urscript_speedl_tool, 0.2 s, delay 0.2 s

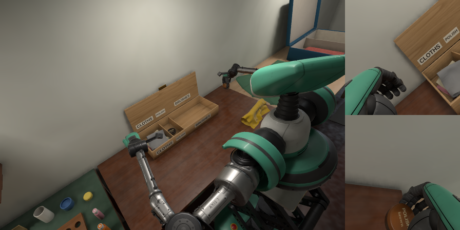R 317 823 1248, -1 100 1, -11 -1 99, 51, tips 15 15 124, 21 81 125, 4 82 125, -12 75 122, -28 77 109. L -276 664 564, -15 95 26, 48 30 -83, 49, tips 15 -14 124, 21 -79 125, 4 -79 125, -13 -79 121, -28 -82 109. Base. Camera 1692, -10 65 75, 99 15 0

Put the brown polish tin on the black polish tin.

speedl(in_tool([0.040, -0.037, -0.056, -0.01, 0.00, -0.13]), a=5) # right
rq_move(157) # right
set_thumb([0.000, 0.000, 0.000]) # right
set_index([0.000, 0.000, 0.000]) # right
set_middle([0.000, 0.000, 0.000]) # right
set_ring([0.000, 0.000, 0.000]) # right
set_little([0.000, 0.000, 0.000]) # right
speedl(in_tool([0.000, 0.000, 0.000, 0.00, 0.00, 0.00]), a=5) # left
rq_move(124) # left
set_thumb([0.000, 0.000, 0.000]) # left
set_index([0.000, 0.000, 0.000]) # left
set_middle([0.000, 0.000, 0.000]) # left
set_ring([0.000, 0.000, 0.000]) # left
set_little([0.000, 0.000, 0.000]) # left
set_base([0.000, 0.000, 0.00])
